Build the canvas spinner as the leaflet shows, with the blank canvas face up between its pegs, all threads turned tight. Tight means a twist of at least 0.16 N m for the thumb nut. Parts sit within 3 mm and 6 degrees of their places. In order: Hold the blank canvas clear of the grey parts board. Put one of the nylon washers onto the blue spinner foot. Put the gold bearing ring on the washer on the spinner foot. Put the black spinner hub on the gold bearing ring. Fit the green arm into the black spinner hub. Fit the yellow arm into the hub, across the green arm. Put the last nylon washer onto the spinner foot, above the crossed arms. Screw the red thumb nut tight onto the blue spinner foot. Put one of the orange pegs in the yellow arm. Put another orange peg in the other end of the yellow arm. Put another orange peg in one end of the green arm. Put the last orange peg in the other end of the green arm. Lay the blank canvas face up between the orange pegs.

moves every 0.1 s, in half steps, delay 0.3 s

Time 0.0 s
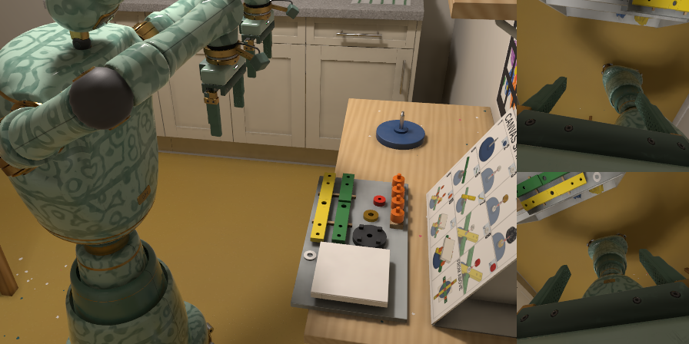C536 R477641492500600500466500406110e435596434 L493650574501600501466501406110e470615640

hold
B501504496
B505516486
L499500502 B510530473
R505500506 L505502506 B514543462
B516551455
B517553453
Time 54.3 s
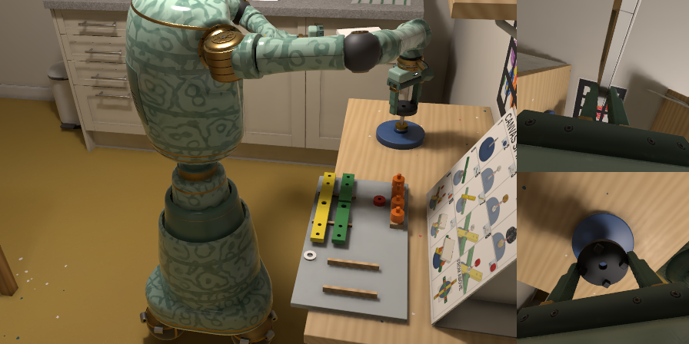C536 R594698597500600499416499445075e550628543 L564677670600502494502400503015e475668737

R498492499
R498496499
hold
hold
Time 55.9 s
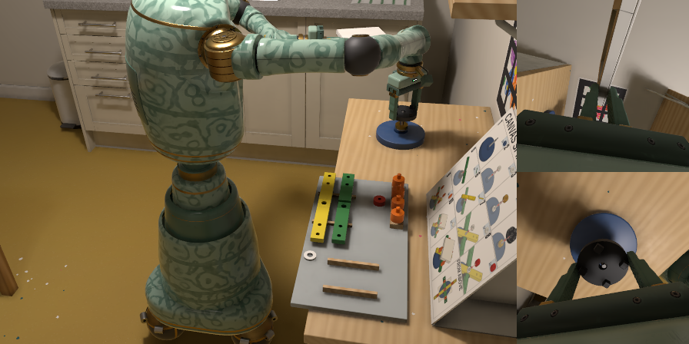C536 R594703597500600499416499445075e550631543 L564677670600502494502400503015e475668737

R498488499
R498476499
R498470499
R498480499
R498492499
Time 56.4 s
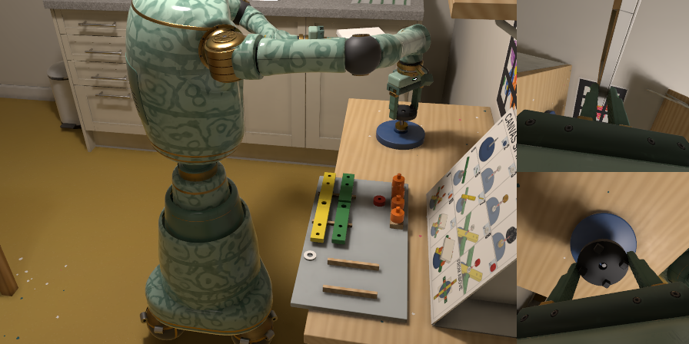C536 R594702597499600499416499445075e550630543 L564678670600502494502400503015e475668737

hold
hold
R500494500
R500492500503500499500
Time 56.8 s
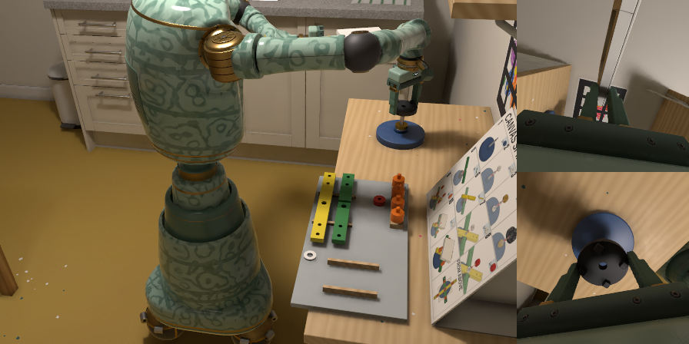C536 R594699597499600499416499445075e550628543 L564677670600502494502400503015e475668737

hold
R498496499
hold
hold
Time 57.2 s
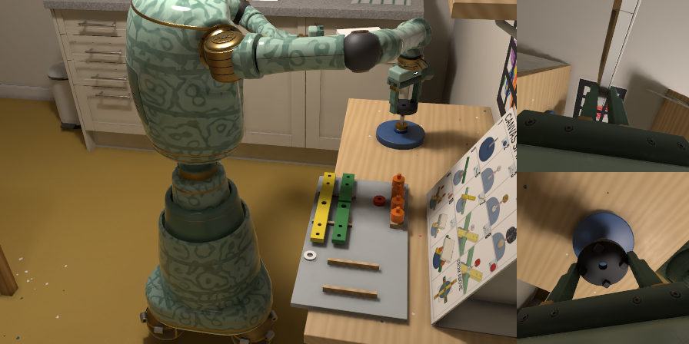C536 R594698597500600500416500445075e550628543 L564677670600502494502400503015e475668737

R498502499
R498508499498500499500
R498514499
R500516500
R500518500
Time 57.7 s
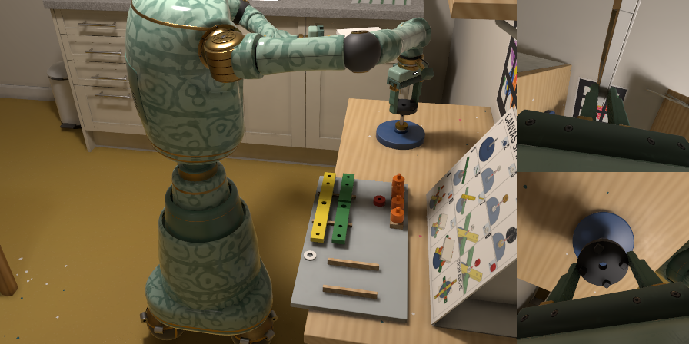C536 R594698597500600500416500445075e550628542 L564677670600502494502400503015e475668737

R500518500
R500514500
R500512500
hold
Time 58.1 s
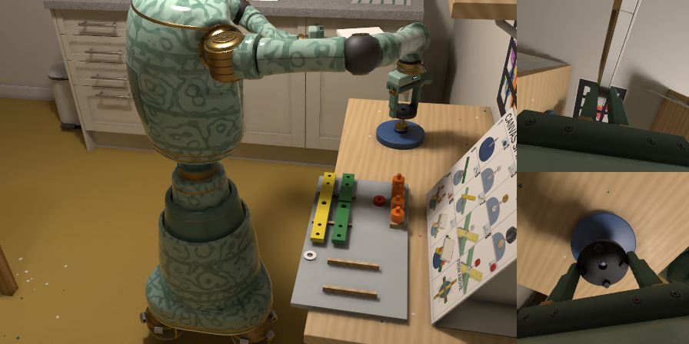C536 R594702597500600499416500445075e550630543 L564677670600502494502400503015e475668737

R498508499
hold
hold
R498498499
R496488499
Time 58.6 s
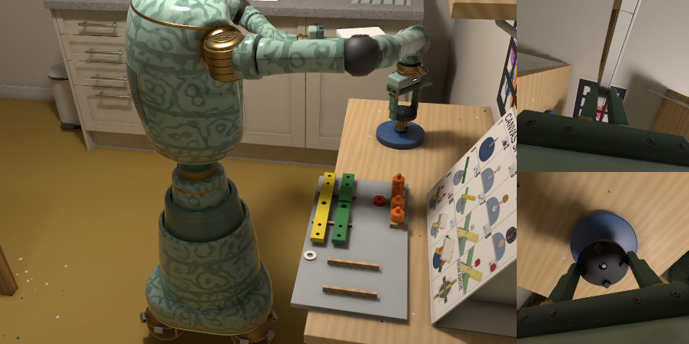C536 R594703597500600499416500445075e550631543 L564677670600502494502400503015e475668737

R498476499
R498470499
R498478499
hold
hold
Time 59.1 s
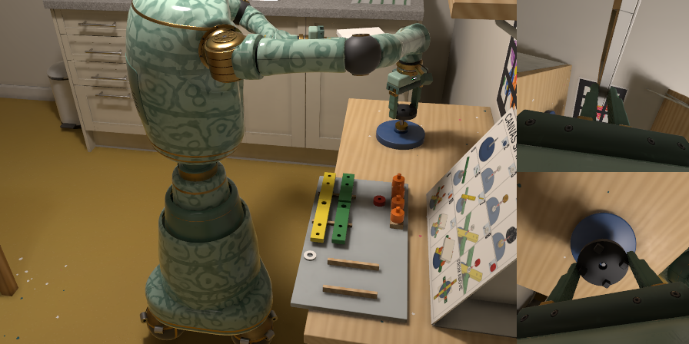C536 R594701597500600499416500445075e550630543 L564678670600502494502400503015e475668737

hold
R498494499
R498492499
R500492500
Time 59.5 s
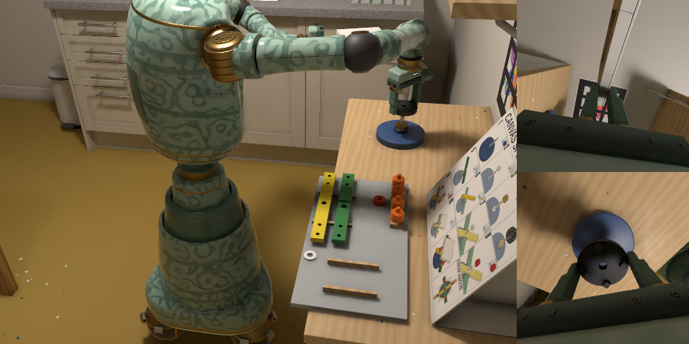C536 R594699597500600499416500445075e550628542 L564677670600502494502400503015e475668737

hold
hold
hold
R498504499
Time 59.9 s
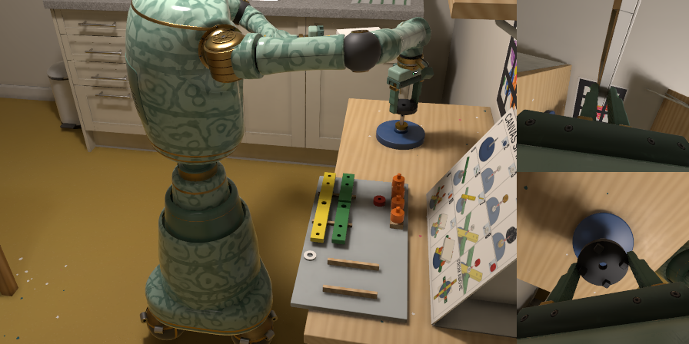C536 R594697597500600499416500445075e550628542 L564677670600502494502400503015e475668737

R498508499
R498514499
R498516499
R498518499
R498518499
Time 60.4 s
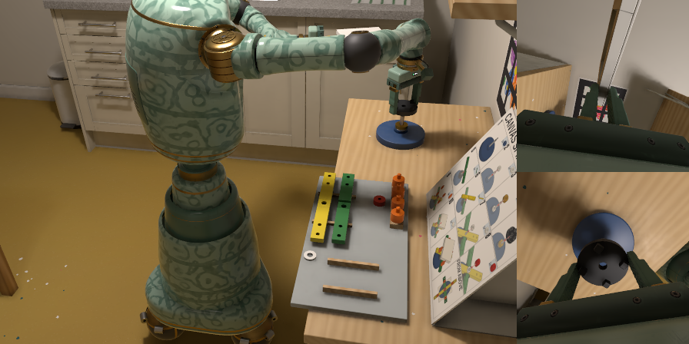C536 R594699597500600499416500445075e550628542 L564677670600502494502400503015e475668737

R500516500
R500512500
hold
R498500499
